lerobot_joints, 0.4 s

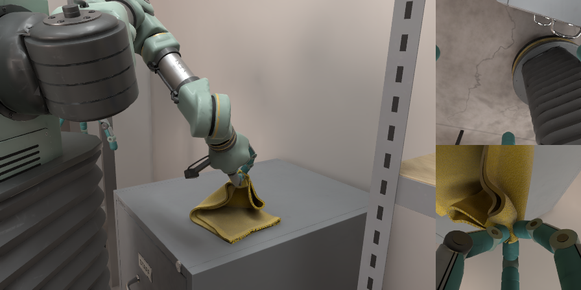R joints 109 -22 139 142 132 90 4, 466 -326 117, 71 -14 -69, 70 18 69, 4, tips 0 -6 146, 11 7 146, -8 8 146. L joints 98 24 -97 103 -115 102 -44, 475 77 160, 0 0 -100, 0 -100 0, 142, tips 0 82 147, 71 -41 147, -71 -41 147. Torso joints 259. Camera -316 -441 394, 94 20 -26, 21 -98 1
{"right_j1.pos": 109.0, "right_j2.pos": -21.6, "right_j3.pos": 139.0, "right_j4.pos": 141.6, "right_j5.pos": 132.0, "right_j6.pos": 90.5, "right_j7.pos": 4.2, "right_grip.pos": 3, "right_thumb_x.pos": 0.0, "right_thumb_y.pos": -6.0, "right_thumb_z.pos": 145.5, "right_index_x.pos": 10.9, "right_index_y.pos": 7.3, "right_index_z.pos": 146.2, "right_middle_x.pos": -8.3, "right_middle_y.pos": 8.0, "right_middle_z.pos": 145.8, "left_j1.pos": 98.5, "left_j2.pos": 24.4, "left_j3.pos": -97.5, "left_j4.pos": 102.9, "left_j5.pos": -115.1, "left_j6.pos": 101.8, "left_j7.pos": -43.9, "left_grip.pos": 100, "left_thumb_x.pos": 0.0, "left_thumb_y.pos": 82.0, "left_thumb_z.pos": 146.6, "left_index_x.pos": 71.1, "left_index_y.pos": -41.1, "left_index_z.pos": 146.5, "left_middle_x.pos": -71.1, "left_middle_y.pos": -41.1, "left_middle_z.pos": 146.5, "t1.pos": 259.5}

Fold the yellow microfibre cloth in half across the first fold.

{"right_j1.pos": 104.9, "right_j2.pos": -17.8, "right_j3.pos": 138.3, "right_j4.pos": 137.6, "right_j5.pos": 131.5, "right_j6.pos": 91.6, "right_j7.pos": 3.7, "right_grip.pos": 28, "right_thumb_x.pos": 0.0, "right_thumb_y.pos": 24.5, "right_thumb_z.pos": 121.9, "right_index_x.pos": -25.8, "right_index_y.pos": -14.8, "right_index_z.pos": 110.1, "right_middle_x.pos": 26.6, "right_middle_y.pos": -15.4, "right_middle_z.pos": 110.6, "left_j1.pos": 98.5, "left_j2.pos": 24.4, "left_j3.pos": -97.5, "left_j4.pos": 102.9, "left_j5.pos": -115.1, "left_j6.pos": 101.8, "left_j7.pos": -43.8, "left_grip.pos": 100, "left_thumb_x.pos": 0.0, "left_thumb_y.pos": 82.0, "left_thumb_z.pos": 146.6, "left_index_x.pos": 71.1, "left_index_y.pos": -41.1, "left_index_z.pos": 146.5, "left_middle_x.pos": -71.1, "left_middle_y.pos": -41.1, "left_middle_z.pos": 146.5, "t1.pos": 259.4}
